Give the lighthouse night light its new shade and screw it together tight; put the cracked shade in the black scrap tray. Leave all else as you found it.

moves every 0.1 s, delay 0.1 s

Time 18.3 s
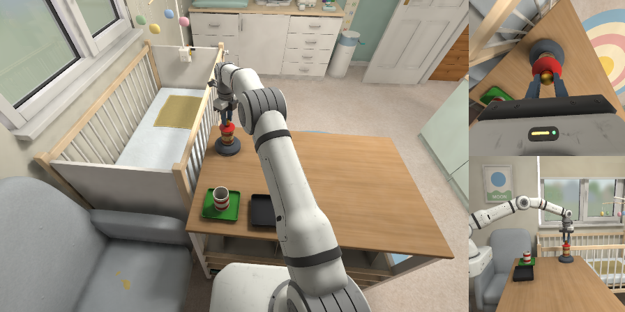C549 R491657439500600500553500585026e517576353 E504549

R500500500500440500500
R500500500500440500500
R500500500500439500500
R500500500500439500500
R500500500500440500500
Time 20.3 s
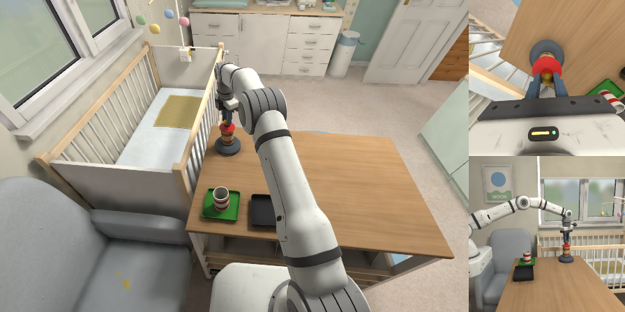C549 R491657440500600500576500435026e517576353 E504549

R500500500500440500500
R500500500500444500500
R500500500500464500500
R500500500500486500500
hold
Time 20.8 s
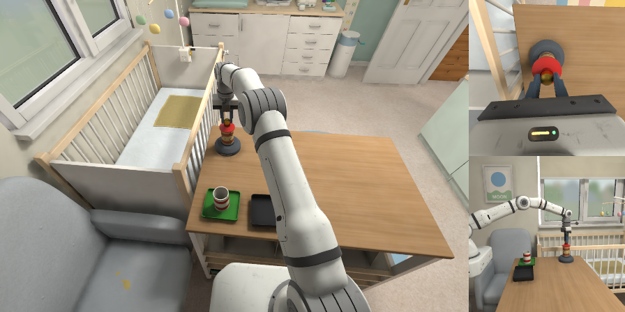C549 R491657439500600500600500505026e517576353 E504549

hold
R500500500500503500510
R500500500500508500507
R500500500500528500500
R500499500500548500500
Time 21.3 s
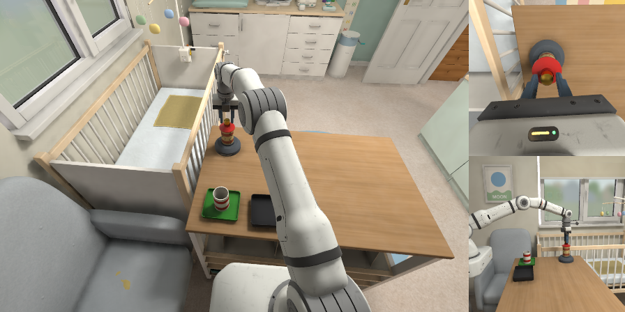C549 R491657439500600500599500487035e517576353 E504549

R500499499500558500500
R500499499500560500500
R500500500500561499500
R500500500500561499500
R500500500500560500500
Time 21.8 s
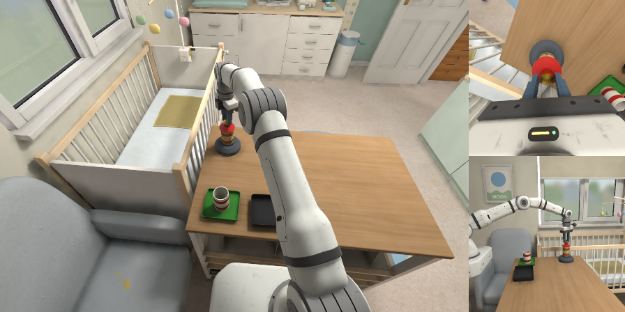C549 R491657440500600500544500410033e517576353 E504549

R500499500500560500500
R500499500500561500500
R500500499500561500500
R500500499500560500500
R500500500500560500500
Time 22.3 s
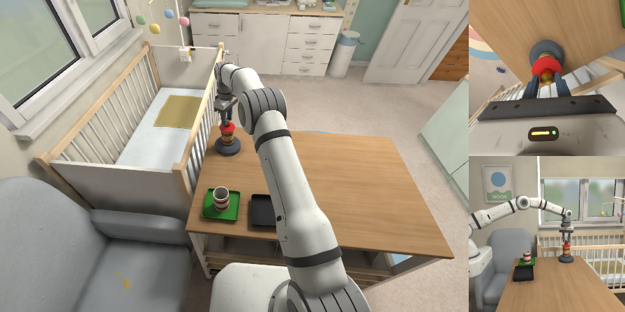C549 R491657439500600500431500428033e517576353 E504549

R500500500500561500500
R500500500500561500500
R500499500500560500500
R500499500500560500500
R500500500500560500500
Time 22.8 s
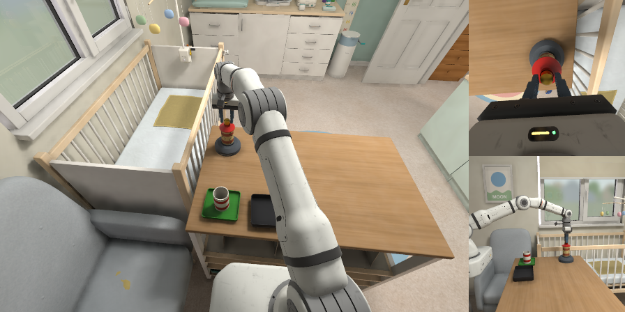C549 R491657440500600500402500519033e517576353 E504549

R500500499500561500500
R500500499500561500500
R500500500500560500500
R500500500500560500500
R500500500500561500500
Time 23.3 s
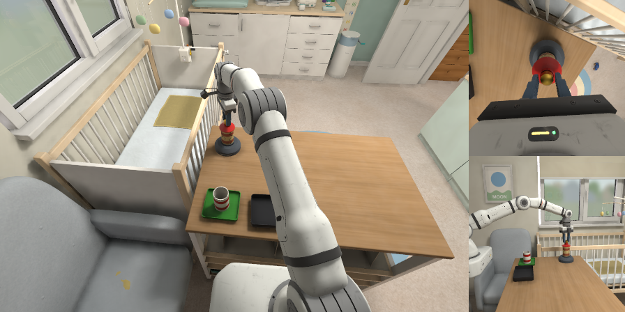C549 R491657440500600500474500597033e517576353 E504549

R500499500500561500500
R500499500500560500500
R500500500500560499500
R500500499500556499467
R500500499501534500500
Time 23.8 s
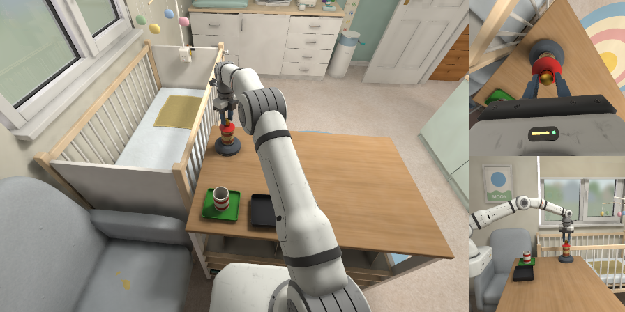C549 R491657440500600500575500567033e517576353 E504549

R500499500501506500500
R500499500500474500500
R500499500500451500500
R500499500500442500500
R500499500500440500500
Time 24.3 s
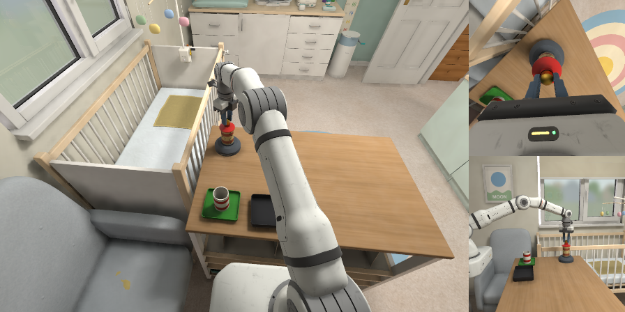C549 R491657439500600500553500585026e517575353 E504549

R499499500500439500500
R499499500500439500500
R499499500500440500500
R499499500500440500500
R499499499500439500500
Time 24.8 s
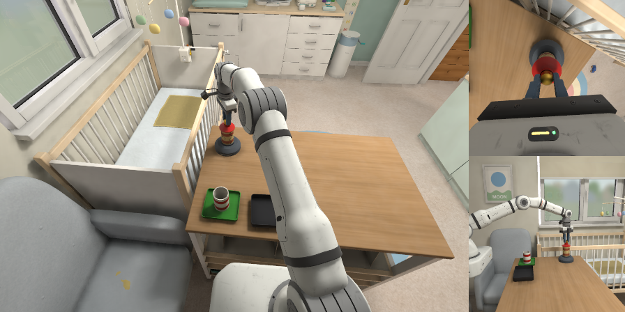C549 R491657440500600500439500579026e517575353 E504549

R500499499500439500500
R500499499500440500500
R500499499500440499500
R500499499500439499500
R500499499500439500500
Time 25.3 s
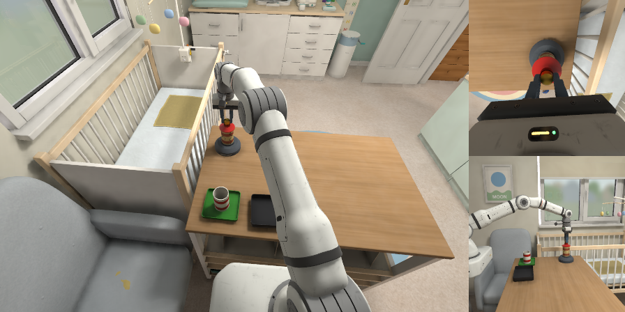C549 R491657439500600500402500480026e517575353 E504549

R500499499500440500500
R500499499500440499500
R500499499500439499500
R500499499500439500500
R500499499500440500500
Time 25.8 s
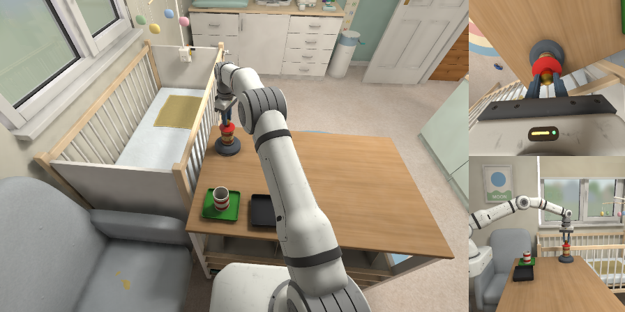C549 R491657439500600500464500407026e517575353 E504549

R500499500500440500500
R500499500500439500500
R500499500500439500500
R500499500500440500500
R500499500500440500500
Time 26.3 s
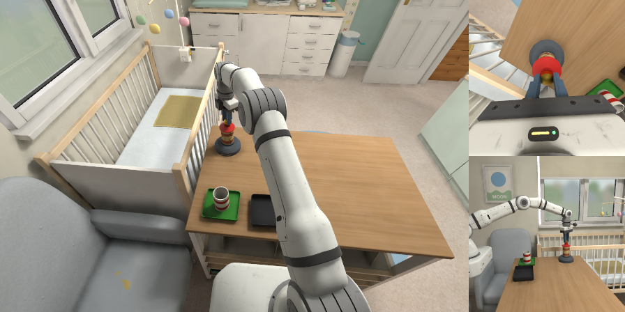C549 R491657439500600500575500434026e517576353 E504549

R500499500500439500500
R500499500500443500500
R500499500500464500500
hold
R500499500500498500500
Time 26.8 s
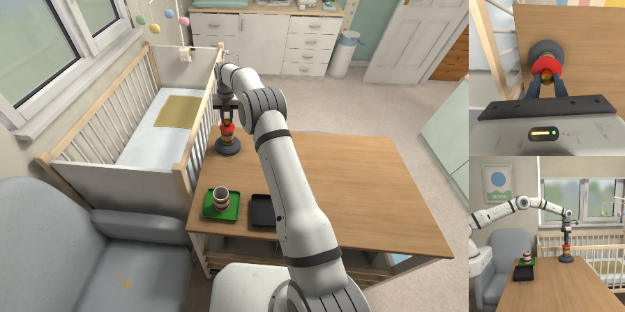C549 R491656439500600500600500505026e517575353 E504549

hold
hold
R500499500500502500510
R500499500500508500507
R500499500500528500500
R500500500500549499500
